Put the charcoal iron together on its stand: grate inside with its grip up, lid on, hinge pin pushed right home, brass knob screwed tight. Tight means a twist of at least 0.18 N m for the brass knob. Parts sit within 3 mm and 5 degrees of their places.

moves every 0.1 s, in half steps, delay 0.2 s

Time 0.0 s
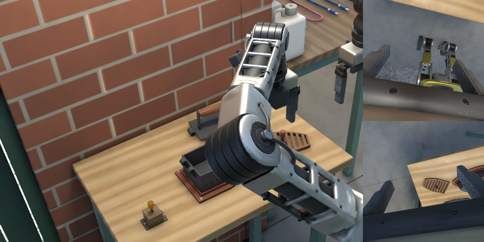C539 R582670482500600500412500452110e651627501 L526668452500600500588500548110e507617382

hold
B500500505
B500500518
B500500535
B500500549
R499500498 L497500497 B500500559
R499500498 B500500565
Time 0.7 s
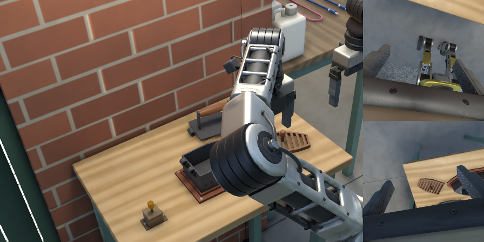C539 R573670477500600500419500442110e641627504 L521668441500600500581500558110e509617372

B500500566
B500500560
B500500550
B500500536
L501500502 B500500520
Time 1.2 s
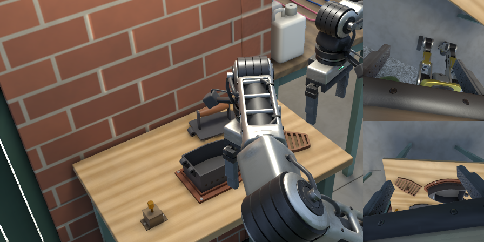C539 R558670467500600500433500426110e617627508 L514668420500600500567500574110e519617348

R501500502 B504500504
L502500504 B517500492
B532500484
B543499480
B545499480
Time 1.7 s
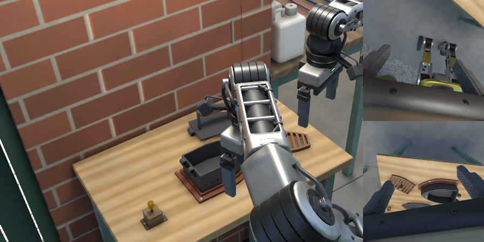C539 R553670470500600500434500425110e610627512 L510668424500600500566500575110e514617352

B538499484
B524500490
hold
B500500499
hold
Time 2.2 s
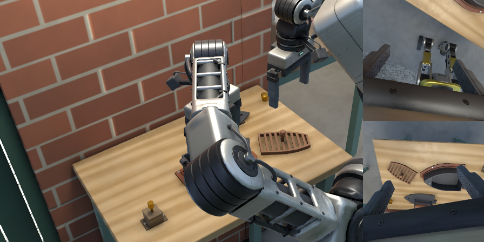C539 R543670485500600500430500429110e603627524 L498668441500600500570500571110e499617369

B501500499
B504500499
B505500498
B506500497
B506500497
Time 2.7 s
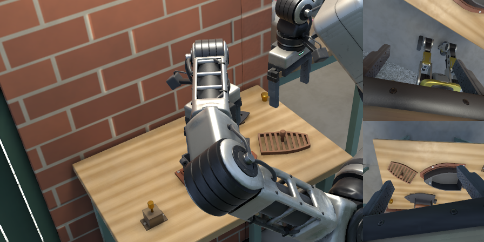C539 R543670486500600500429500429110e603627524 L497668442500600500570500571110e498617369

B507500497
B508500497
B508500497
B509500496
B509500496
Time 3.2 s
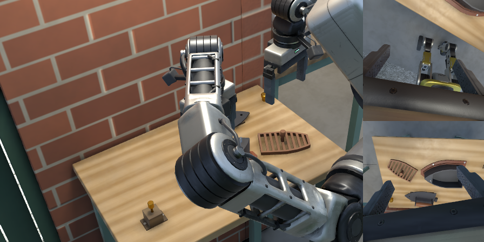C539 R541670490500600500429500430110e602627527 L495668446500600500571500570110e495617373

B509500496
B510500495
B511500495
B510500495
B510500496
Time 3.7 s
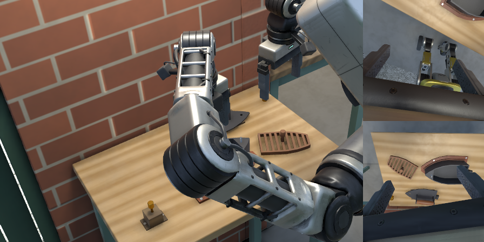C539 R538670495500600500427500431110e600627531 L491668452500600500573500569110e490617379

B511500495
B511500495
B510500495
B510500496
B510500496
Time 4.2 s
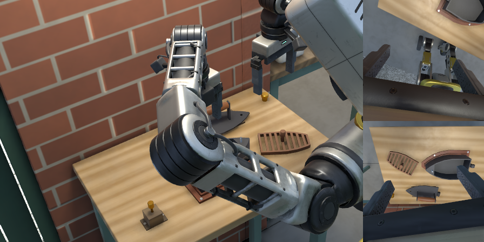C539 R536670500500600500426500433110e598627535 L488668457500600500574500568110e486617385

B510500496
B509500496
B509500496
B508500496
B507500496
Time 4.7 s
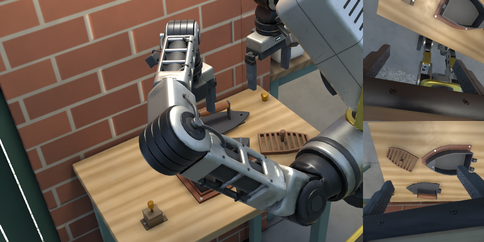C539 R533670504500600500425500434110e596627538 L485668463500600500575500566110e481617391

B507500497
B506500497
B505500498
B504500498
B504500498
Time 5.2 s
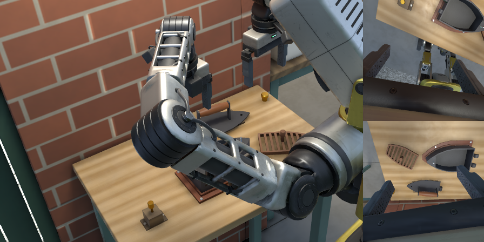C539 R532670507500600500424500435110e595627541 L483668466500600500576500566110e479617394

hold
B502500500
hold
hold
hold
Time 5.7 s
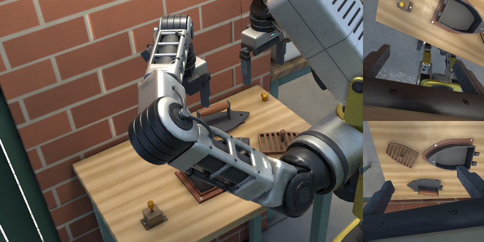C539 R531670509500600500424500435110e594627542 L482668468500600500576500565110e478617396

hold
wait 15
R507522507500512500460 L483500487507508496500
R513550518500524500460 L463500471514516489500
R521578527500538500460 L442500451522526482500
R529600536500550500476e538532528 L425498436527536479500
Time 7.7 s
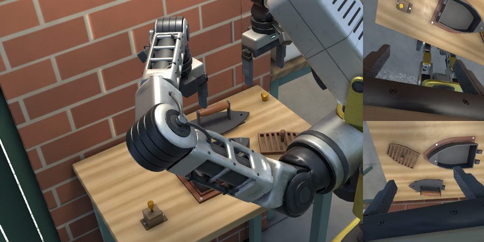C539 R533677511500600500417500445065e596629544 L477668463506600507581491558110e475622390

R531610539500554500500e541536529 L419498430531538478500
R531612539500556500500e535540526 L421498433530536479500
R532614541500556500500e532544525 L439500446522530482500
R533612543500556500500e530544522 L459500464514520489500
R534612540500556500500e526544519 L480498482507510496500
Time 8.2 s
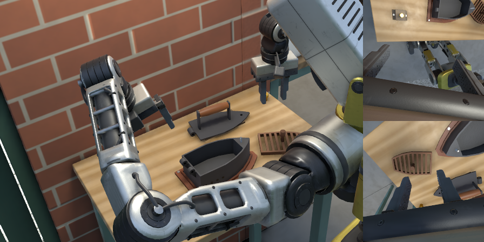C539 R541705521500600500401500489046e606639551 L459668447529592526589464527110e468647373

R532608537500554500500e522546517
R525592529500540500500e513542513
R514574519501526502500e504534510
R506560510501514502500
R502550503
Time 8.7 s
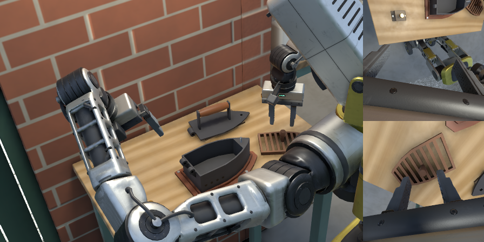C539 R548734530500600500405500532046e610651556 L456667445532591528590462522110e468649372

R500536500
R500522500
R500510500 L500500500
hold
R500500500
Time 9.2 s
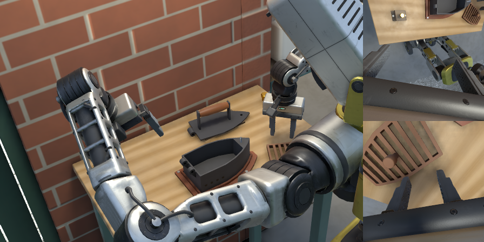C539 R549741530500600500406500533046e609656556 L456667445532591527590462522110e468649372

hold
R500496500
R500478500
R501458494
R513452468
R525460445
R524490440e490484495
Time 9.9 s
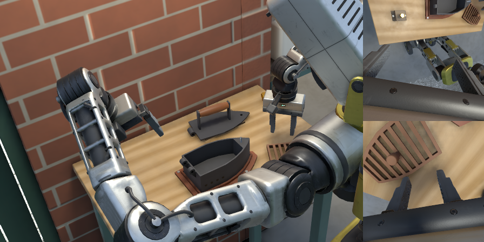C539 R549735529499600500406500533046e611652556 L456667445532591527590462522110e468649372

R520520452
R512536474
R504540491
R501534497
R500522500
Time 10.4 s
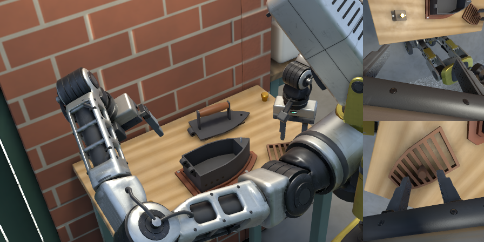C539 R554738517500600500406500533046e607653556 L456667445532591527590462522110e468649372

R500510500
hold
hold
R500500500500500500460
R500500500500500500460
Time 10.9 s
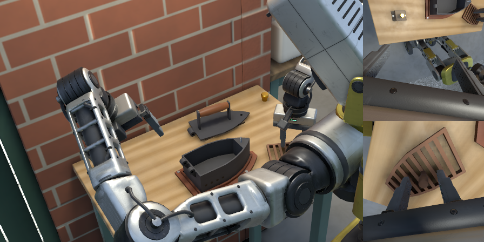C539 R554741517500600500406500533046e606655556 L456667445532591527590462522110e468649372

R500500500500500500465
hold
R500496500
R500476500
R496448500
R479418496500496500500
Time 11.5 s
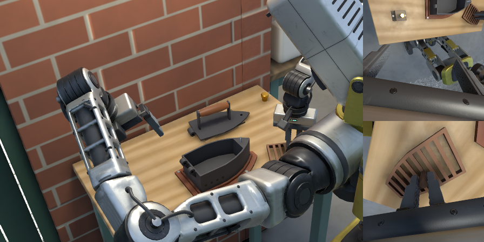C539 R554739517500600500406500533015e607654556 L456668445532591527590462522110e468649372

R461398491502490499500e484442482
R438400484502484499500e458444477
R416414479500480500500e436458476
R400438475498476501500e415474473
R389462472501472502500e403490468
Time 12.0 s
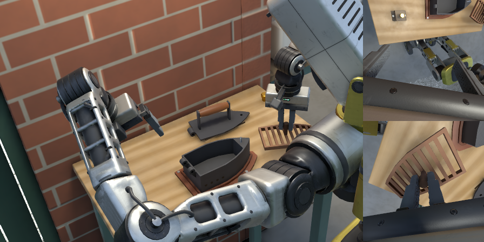C539 R544717514501600500403501524015e599641551 L456667445532591527590462522110e468649372

R383486471501470502500e394506462
R381502470498472501500e396518456
R381510470499472503500
R389516472501472502500
R419526479501480502500
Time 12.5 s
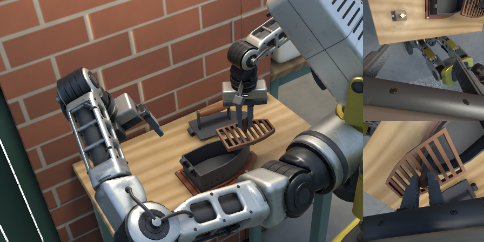C539 R512711506501600499400501498015e571644540 L456668445532591527590462522110e468649372

R452534490501488502500
R477530498
R494520501
hold
hold
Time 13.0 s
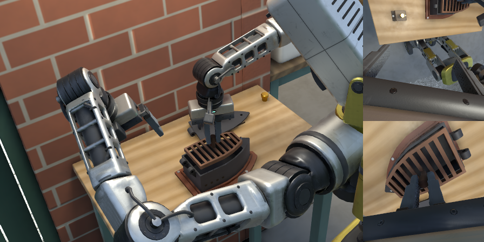C539 R497718502500600500401500484015e561650533 L456667445532591527590462522110e468649372

R500498500
hold
R500500500
R502508499
R502516499
R502526499
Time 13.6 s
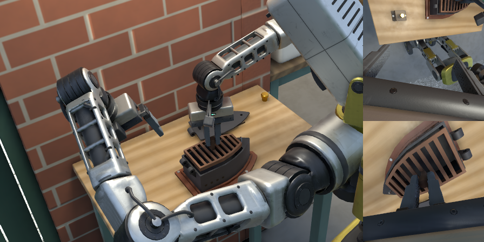C539 R497720502500600500401500485015e560651533 L456667445532591527590462522110e468649372

R500536500
R500546500
R500548500
R500536500
R501524502
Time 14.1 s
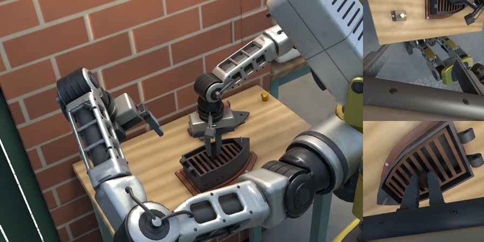C539 R497732502500600500401500485015e559657534 L456668445532591527590462522110e468649372

R500518500
R500514500
hold
hold
R502502499500500500517
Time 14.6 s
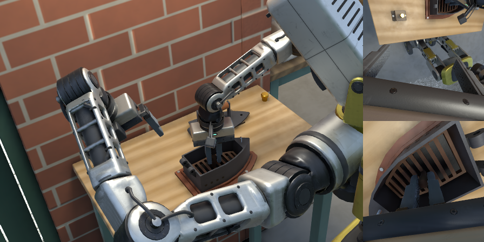C539 R497736502500600500401500485015e558660533 L456667445532591527590462522110e468649372

hold
hold
hold
R500496500
R500476500
R499450503500500500530e506466499
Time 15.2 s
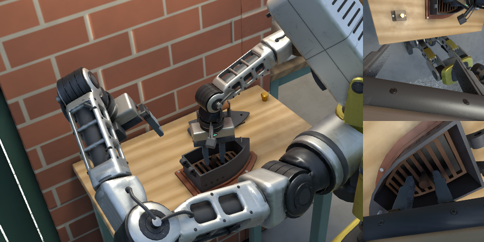C539 R497736502500600500401500485032e558659533 L456668445532591527590462522110e468649372

R500420504500502500500
R501406513500510500500
R504444552500538500500
R504492594500566500500
R507514613499578498500
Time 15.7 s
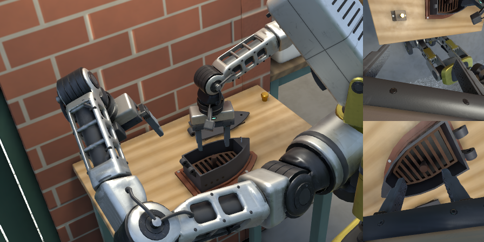C539 R497718507499600500400499498062e563649535 L456667445532591528590462522110e468649372

R508516615499582498500
R507516613500582500500
R507516613500580500500
R508516612502578499500
R506516605502574499500
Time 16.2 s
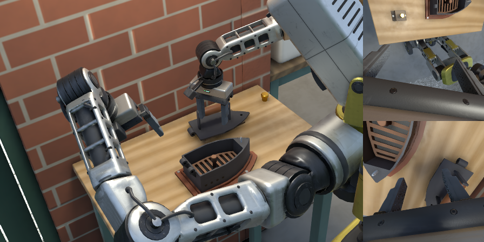C539 R499722536500600499422500562062e569654542 L456667445532591528590462522110e468649372

R504528575501554502500
R501542544501532502500
R501546521502514499500
R500544504e491518496
R499534498
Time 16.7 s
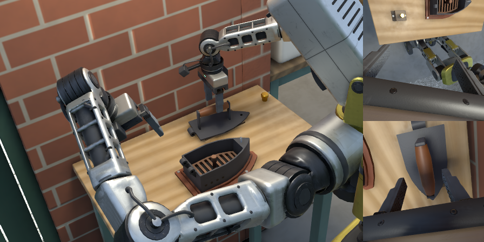C539 R500730557500600500463500593062e569661543 L456667445532591527590462522110e468649372

R499522498
R500512500
hold
hold
hold
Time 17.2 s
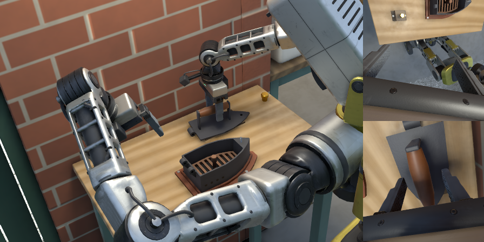C539 R500737557501600500463500593062e568663543 L456668445532591527590462522110e468649372

R497496499
R497496499499500503460
R499498498499500503460
R500500500500500500460
R500500500500500500474
R500496500
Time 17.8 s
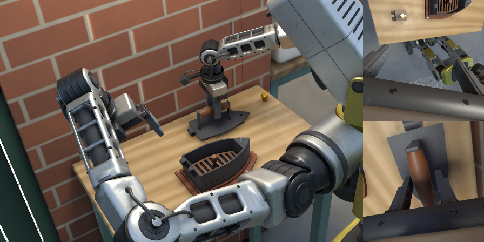C539 R500736556499600500463500593026e568663543 L456667445532591527590462522110e468649372

R501472497
R499444491502500499500
R496420460504498500500
R495412423504494500500
R492420399507492500500
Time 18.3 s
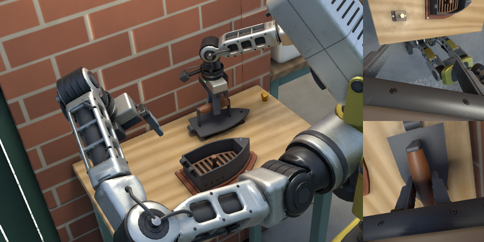C539 R499729555500600501463499593027e569656543 L456668445532591527590462522110e468649372

R492432388509492499500
R492442380509492499500e480442460
R492446380507492500500e474448455
R491456379507492500500e470456448
R493468382508492498500
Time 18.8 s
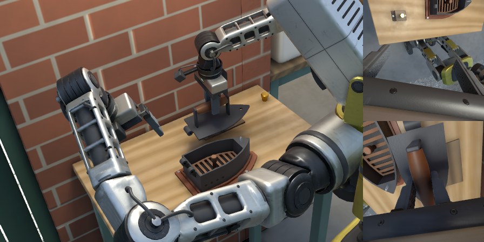C539 R497709522500600509455492589027e566641534 L456668445532591527590462522110e468649372

R494494407506492499500
R495518439504496500500
R498524473
R500518493
R502508499500498500500
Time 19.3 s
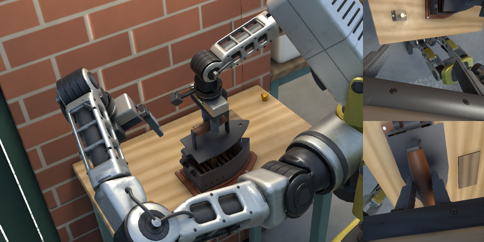C539 R496709501500599514451488586027e559637524 L456668445532591527590462522110e468649372

hold
hold
R499496498
R500498496
R501502494
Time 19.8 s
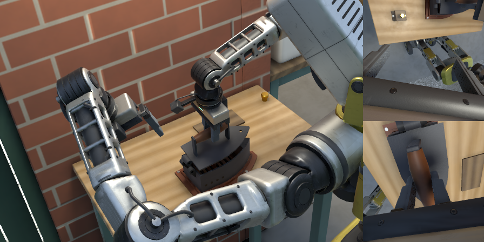C539 R496711501500599514450488586027e558638524 L456668445532591527590462522110e468649372

R502508496
R499512503490500495500
R496512509480500491500
R497514511482500497500
R501514506490500504500
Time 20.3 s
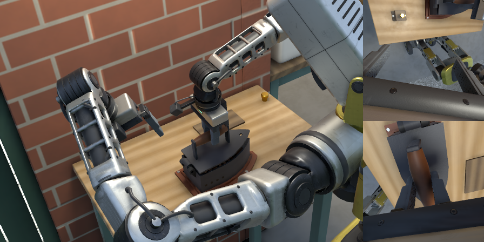C539 R496715501504600506450496587027e558642526 L456668445532591527590462522110e468649372

R504512502494500506500
R503508501495500508500
hold
hold
hold
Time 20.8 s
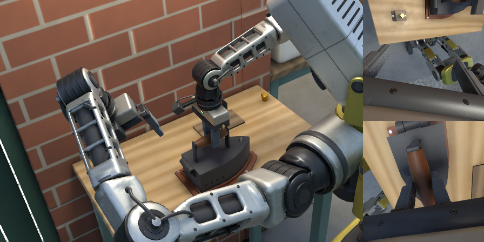C539 R496718502499600500450500587027e560645531 L456667445532591527590462522110e468649372

R500502500500500500519
hold
hold
hold
R502496499
R500478500
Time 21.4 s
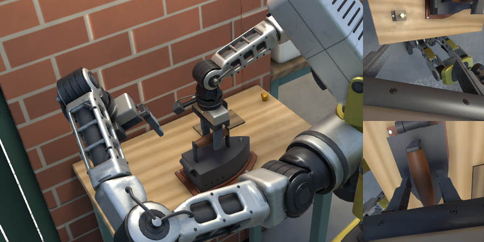C539 R496718502499600500450500587046e560645531 L456668445532591527590462522110e468649372

R501456502498500501540
R510430508495494510540
R520416518489484523540
R533424531479472539532
R543440539472464550500
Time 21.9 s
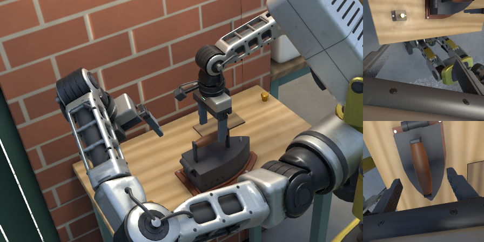C539 R498704504491599495445499584087e569639536 L456668445532591528590462522110e468649372

R547448542468462555500
R546450537470464554500e638562563
R537460529479474541500
R524472520486482527500
R511488510492490514500
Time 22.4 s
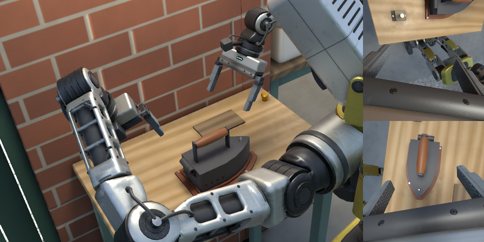C539 R511689514452579461424485563110e604650555 L456667445532591528590462522110e468649372

hold
R500500500
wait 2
L498500501
L493502504504498502500
L486506508506496506500
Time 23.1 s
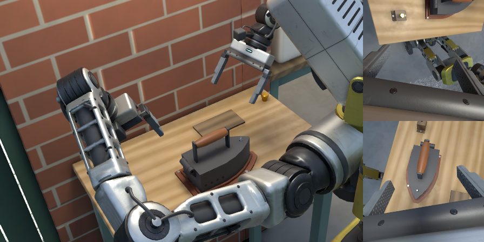C539 R512688515451576458423484561110e608653556 L456667445532591527590462522110e468649372

L479508511506496510500
L472510515509496515500
L464512518513494518500e505504490
L456512520516494523500e507502489
L448510523517494527500e505506490
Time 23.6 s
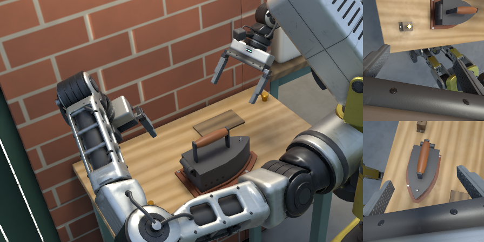C539 R511688515451576458423484561110e608653556 L448670449518591538593472523110e468650371

L441508522517494532500e504510491
L435506524519494538500e504512488
L429500525521496541500e504514488
L426494525521500546500e504516488
L424488526520502551500e504518488
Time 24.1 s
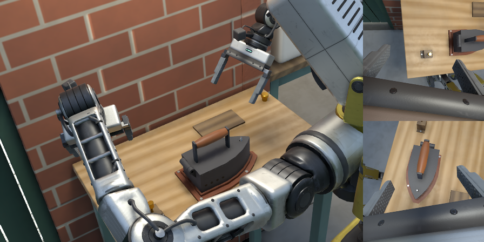C539 R511688515451576458423484561110e608653556 L430672456486583553597501524110e470652368

L425480527521504557500e503522489
L431470529521506560500e503524489
L438460529521510565500e502522492
L446452531519514568500e500526493
L456442532518514571500e498526497
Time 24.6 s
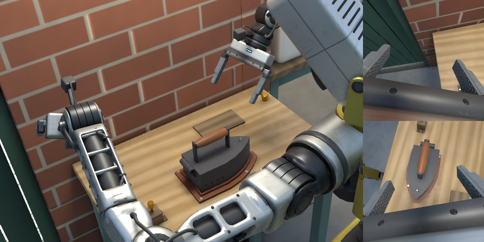C539 R511688515451576458423484561110e608654556 L413665463454557568587544523110e471657365

L468436532519516573500e498528497
L481430530518518576500e496530500
L498430532515520578500
L516434533513520579500
L533438531513522579500
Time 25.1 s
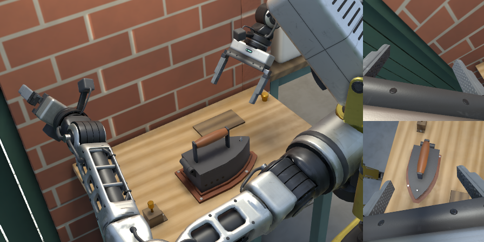C539 R511688515451576458423484561110e608654556 L406646472445501583536591522110e470665365

L547448530512524580500
L551458525511522578500
Re499498498 L547470516512520577500e489526516
L545484508510518576500e488522515
L539498502507514573500e487520520
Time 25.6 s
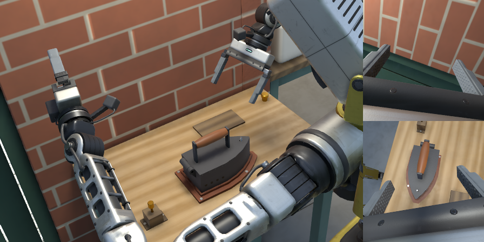C539 R511688515451576458423484561110e608653556 L418635478474464590476592530110e467671368

L538516500505514570500e488516519
L539530499504516568500e486512523
L542544500502518564500e486508523
L545554500498522562500e487510525
L547562497497524560500e487508525
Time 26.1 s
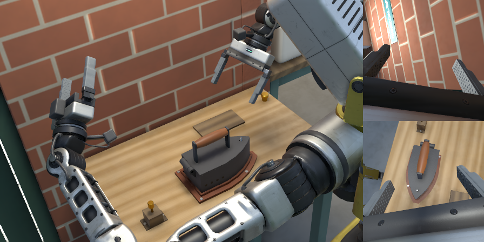C539 R511688515451576458423484561110e608653556 L429640479515456589429557541110e464675373

L545570493497526556500e489504523
L542572488495526550500e489504523
L539574483493528546500e490506522
L534574479493528542500e489502523
L529570475493528537500e491498520
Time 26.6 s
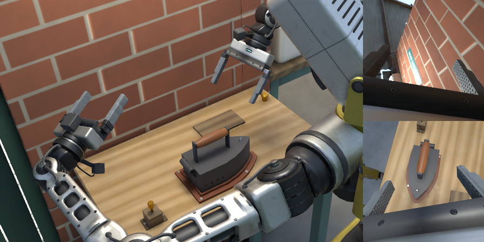C539 R511688515451576458423484561110e608653556 L442662475557481580422516560110e461677380

L525564473492528533500e491496520
L521558469492528529500e491496520
L516552469491526524500e495498515
L512546469491524520500e495498515
L510538470492520517500e492496514
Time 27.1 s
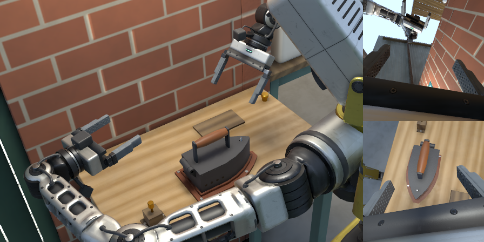C539 R511688515451576458423484561110e608653556 L447678467578505563437501578110e459676384

L508530474494518513500e498496508
L505524478495516510500
L501518483495512508500
L502512487496508505500
L500506493
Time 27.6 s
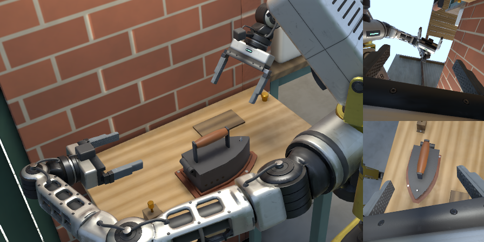C539 R511688515451576458423484561110e608653556 L449685461585516551449500586110e458675387

L501502497
hold
hold
L500522500500500500460
L500550500500500500460
L498580501500500500460
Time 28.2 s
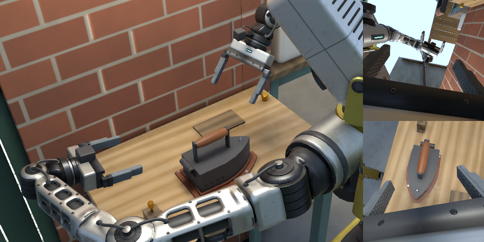C539 R512688515451576458423484561110e608653556 L449686460585517549450500587110e458676387

L498602501500500500472
L500616500e499530522
L500618500
L501610502499502503500
L507598503
